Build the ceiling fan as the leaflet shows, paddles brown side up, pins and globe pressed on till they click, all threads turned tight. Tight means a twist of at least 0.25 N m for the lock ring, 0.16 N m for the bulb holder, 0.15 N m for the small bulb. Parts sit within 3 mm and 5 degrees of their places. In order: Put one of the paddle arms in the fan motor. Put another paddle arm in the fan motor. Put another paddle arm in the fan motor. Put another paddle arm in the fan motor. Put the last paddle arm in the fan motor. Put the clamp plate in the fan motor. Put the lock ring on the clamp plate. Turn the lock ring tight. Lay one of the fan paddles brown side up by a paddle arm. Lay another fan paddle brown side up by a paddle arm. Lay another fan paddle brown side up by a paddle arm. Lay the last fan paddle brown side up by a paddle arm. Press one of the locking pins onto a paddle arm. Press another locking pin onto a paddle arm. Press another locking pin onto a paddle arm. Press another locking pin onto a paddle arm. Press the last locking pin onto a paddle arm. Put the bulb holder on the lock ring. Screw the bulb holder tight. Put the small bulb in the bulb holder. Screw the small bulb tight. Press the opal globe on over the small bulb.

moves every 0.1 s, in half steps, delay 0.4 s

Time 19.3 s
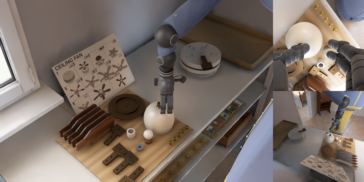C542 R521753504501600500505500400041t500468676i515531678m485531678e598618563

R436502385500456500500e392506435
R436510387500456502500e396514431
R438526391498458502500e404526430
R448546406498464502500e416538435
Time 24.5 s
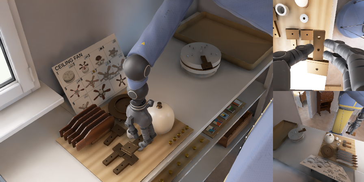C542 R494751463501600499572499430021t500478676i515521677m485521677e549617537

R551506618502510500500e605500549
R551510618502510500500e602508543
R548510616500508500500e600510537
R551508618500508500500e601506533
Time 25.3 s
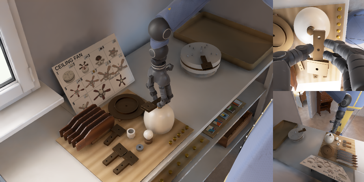C542 R516749515501600498562498422021t500478676i515521677m485521677e596611561

R551508618502510500500e580538515
R550510616502510500500e580548515
R551510620502510500500e565530508
R551508618502508500500e551514504
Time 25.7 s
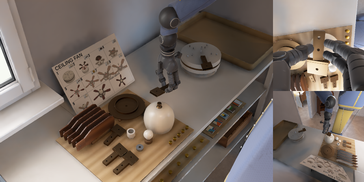C542 R527752542501600498556498418021t500478676i515521677m485521677e616612566

R551508618502508500500e542514502
R548506616502510500500e536524503
R548508616502510500500e534538503
R551508620502510500500e528538504
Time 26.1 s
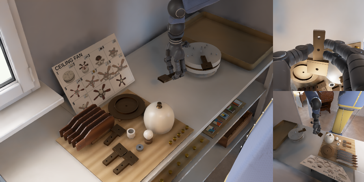C542 R539754569501600497550497414021t500478676i515521677m485521677e633618569

R552508618502508500500e514526503
R551506618502508500500e500518502
R548510612502508500500e486516501
R541512601502508500500
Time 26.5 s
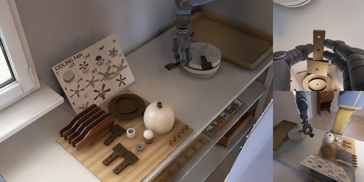C542 R548757592501600497545497411021t500478676i515521677m485521677e643623570

R533516583502506500500e480534504
R520526548504504500500e484546503
R510532517e488540503
R500520500
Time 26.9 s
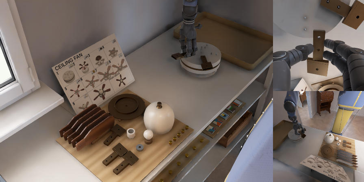C542 R561760622501600496538496408021t500478676i515521677m485521677e644627570

R498502496
hold
hold
hold
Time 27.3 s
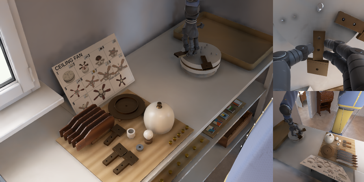C542 R565767632501600497536497407021t500478676i515521677m485521677e642633570

hold
hold
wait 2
R500496496500502502500
R500500496
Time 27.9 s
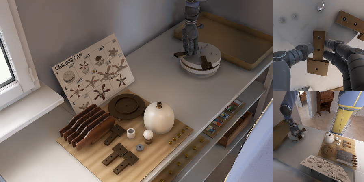C542 R565767632501600498536497407021t500478676i515521677m485521677e642634570

R500500498500500502500
hold
R500500496
R500504496
R500506496
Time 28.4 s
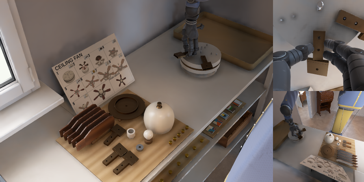C542 R565767631500600498535498406021t500478676i515521677m485521677e643634570

R500506498
R500506498
R500504496
R500500496
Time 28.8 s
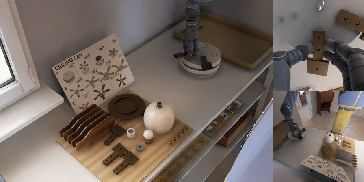C542 R565769631500600498535498407021t500478676i515521677m485521677e643635570

hold
hold
Rt500509497i500492498m500492498
Rt500503499i500497499m500497499
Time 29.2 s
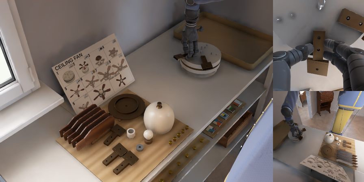C542 R565771632500600498535498407021t500478676i515521677m485521677e642636571

Rt500499500i500501500m500501500
Rt500498500i500502500m500502500
Rt500497500i500503500m500503500
Rt500497500i500503500m500503500
hold
Rt500498500i500503500m500502500
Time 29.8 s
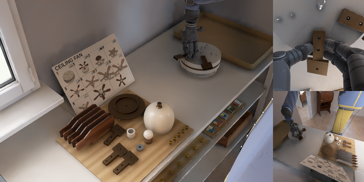C542 R565771632500600498536498407024t500476676i515522678m485523678e642637571

R502494496t500498500i500503500m500502500
R502476496
R497452492t500496500i500504500m500505500
R483436469500498500500i500504500
R468434437500496500500
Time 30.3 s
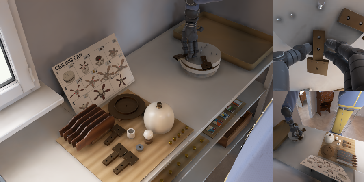C542 R564771632499600498536498407031t500472676i515526678m485526678e642636571

R454454408500494500500
R444478388500492498500e484486499
R435488381498490498500
R435488381498490500500
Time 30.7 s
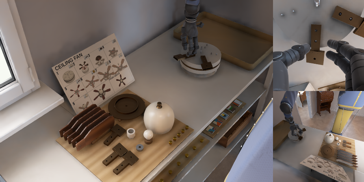C542 R562761627499600498536498407039t500469676i515530678m485530678e645632570

R437486381498492500500
R439488379498492500500e460496502
R439488379498492500500
R437488379498490500500
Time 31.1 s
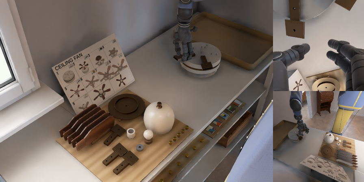C542 R550756604500600498542499409040t500468676i515531678m485531678e645628570

R437490381498490498500e436500498
R437488381500492500500e431498496
R437486379500492500500e429498494
R439486381498490500500e427500492
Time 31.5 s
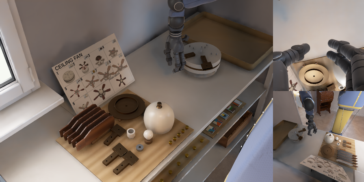C542 R536754578500600498548499412040t500468676i515531678m485531678e638626570

R439488379498490500500e421502489
R437488381498492500500e412502484
R437488379498492500500e412502482
R437488381500492500500e406504476
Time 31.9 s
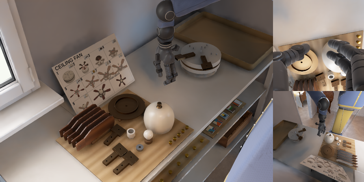C542 R522752552500600499554499416040t500468676i515531678m485531678e623625569

R439486381500490500500e405502472
R439488381498490500500e400478463
R439488381498492500500e391466451
R440486383500492500500e395478449
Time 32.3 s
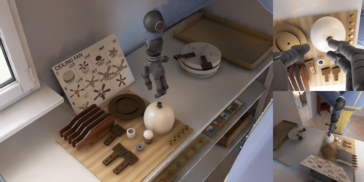C542 R509750526501600499559499419040t500468676i515531678m485531678e604625566

R439488381500492500500e401496448
R439494381500490500500e403510446
R440508385500490500500e402518440
R442524389500492500500e404528436
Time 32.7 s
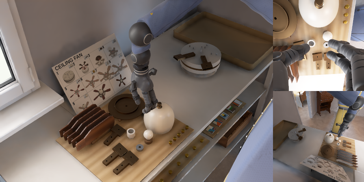C542 R497748503501600499564498423040t500468676i515531678m485531678e580620557

R451546402498494500500e421544445
R459564421498494502500e436554451
R471580442500496502500
R481588462500498502500
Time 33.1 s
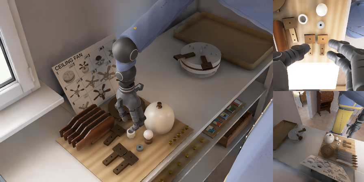C542 R481748475502600499570498428040t500468676i515531678m485531678e557620543

R490594477500498502500
R495592486
R497572494e497568494
R500548496e504554500
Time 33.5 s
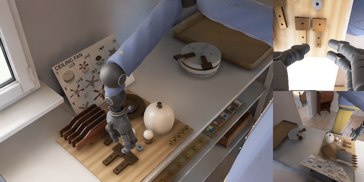C542 R473764459502600499572498431040t500468676i515531678m485531678e541631531

R502522498
R502506498
hold
hold
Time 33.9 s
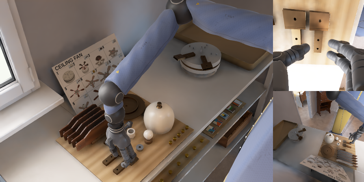C542 R472782457502600499573498431040t500468676i515531678m485531678e537646527

R502514500
R502530500
R502538500
R500538498
R500530498
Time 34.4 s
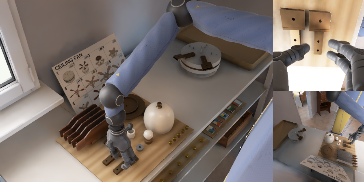C542 R472784457501600499573499431040t500468676i515531678m485531678e537649527

R502518496
R502508498
R500500498
Rt500499501
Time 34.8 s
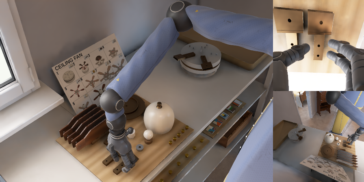C542 R472790458501600499573498431040t500468676i515531678m485531678e537655526

Rt500502501i500497500m500497500
Rt500510501i500489501m500489501
Rt500511500i500489500m500489500
Rt500505500i500497500m500497500
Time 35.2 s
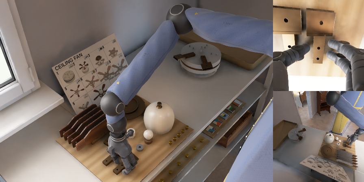C542 R472794457501600499573499432040t500468676i515531678m485531678e537656526

Rt500504498i500498499m500498499
Rt500508497i500495498m500496498
Rt500517494i500488496m500488496
Ri500488496
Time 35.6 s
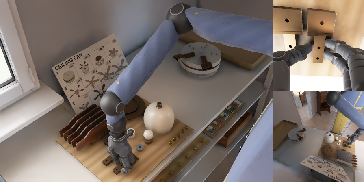C542 R472794458501600499573499431025t500475677i515523678m485522678e537656526

hold
hold
R502478496
R502452498
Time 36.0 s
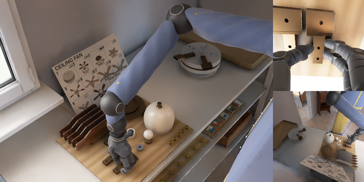C542 R472794457501600499573499431021t500478676i515522677m485522677e537656526

R502418502e507446515
R507396505500502500500e512430519
R513380515500504500500e523420528
R522380526500506498500e533422537
R536388543500508498500e552426546
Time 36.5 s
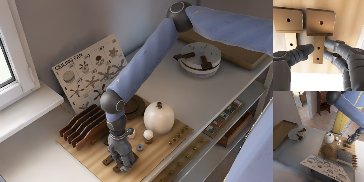C542 R472789457501600499573499432021t500478676i515522677m485522677e538653527

R545398560500510498500
R559418577500512498500
R568442588500516498500e594452560
R573464596500518498500e595436552
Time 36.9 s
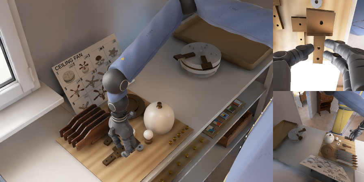C542 R476766461500600499571499430021t500478676i515522677m485522677e543637534

R575480598500518498500e599452550
R577492598500518498500e607480553
R579504597500516498500
R577508602502516498500
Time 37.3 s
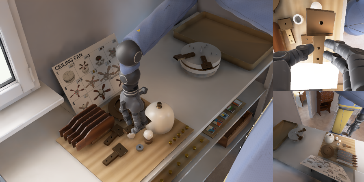C542 R488748478500600499564499423021t500478676i515522677m485522677e561623547

R577508600502518498500e610508541
R577508598502518498500e609506535
R577506598502518500500e611508528
R577506598502518500500e613512524
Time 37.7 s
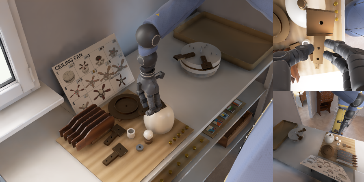C542 R505746500500600498553498415021t500478676i515522677m485522677e585617558

R577508600502518500500e610514518
R577508600502518500500e608514513
R577508598500518498500e609528510
R577506598500516498500e601528505
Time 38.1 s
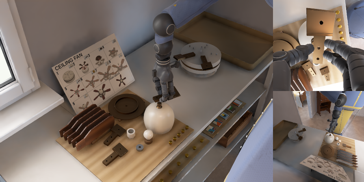C542 R522749522500600499541498409021t500478676i515522677m485522677e609618566

R577508600502516500500e596514500
R575506600504518500500
R575506598502518500500
R577506600502518500500e574514492
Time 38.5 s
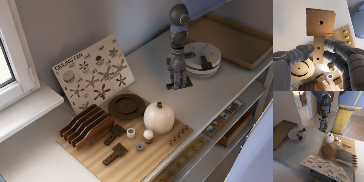C542 R539751545500600498528498404021t500478676i515522677m485522677e634622570

R579508599502518498500e563508490
R575506598502518498500e557512491
R575506598502518500500e555516491
R577504600502518500500e547510490
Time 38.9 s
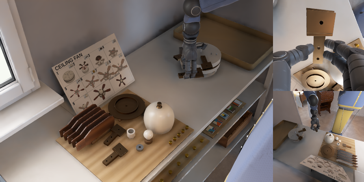C542 R556753568500600498516498401021t500478676i515522677m485522677e655625569

R579506599502518500500e537510491
R575506598502516500500e528516494
R573504598504516500500e518512496
R577508598504518498500e514510497
